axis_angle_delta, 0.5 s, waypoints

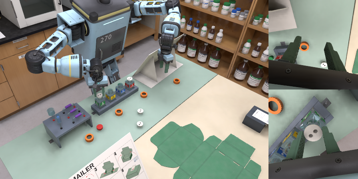R 339 -316 128, 0 1 -100, -55 -84 0, 37. L 502 89 206, 0 0 -100, 94 -33 0, 50. Base. Camera 1202 -889 1044, -53 54 -65, 70 71 2

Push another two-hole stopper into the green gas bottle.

right position: 0.0 0.0 -0.2; rotation: 0.07 0.70 -0.71 0.2; gripper: 4.5
left position: 0.1 0.0 0.1; rotation: -0.76 0.60 -0.24 0.5
base: 0.0 0.0 0.0
